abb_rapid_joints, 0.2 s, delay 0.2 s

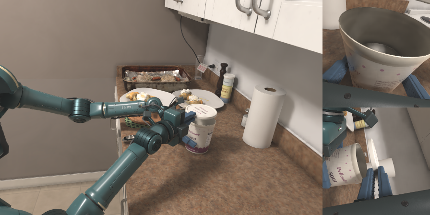R joints 51 -5 -34 70 -157 25 -87, 692 101 1078, 80 60 0, 0 1 100, 9. L joints 57 21 -36 55 -102 41 -39, 745 146 960, 71 -59 -39, -64 -77 0, 91. Torso joints 371. Camera 433 -560 1447, 20 88 -44, 98 -20 5
T_ROB_R: MoveAbsJ [51.4,-5.1,-34.5,70.3,-157.4,25.5,-87.3], vmax, fine, tool0;
T_ROB_R: g_MoveTo 8.6;
T_ROB_L: MoveAbsJ [57.5,21.2,-36.2,55.4,-101.9,41.3,-39.0], vmax, fine, tool0;
T_ROB_L: g_MoveTo 91.4;
Set_torso [370.8];

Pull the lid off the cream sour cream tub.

T_ROB_R: MoveAbsJ [53.2,3.3,-35.0,74.2,-149.6,30.6,-87.8], vmax, fine, tool0;
T_ROB_R: g_MoveTo 5.8;
T_ROB_L: MoveAbsJ [57.7,21.2,-36.2,55.3,-102.0,41.4,-38.8], vmax, fine, tool0;
T_ROB_L: g_MoveTo 110.0;
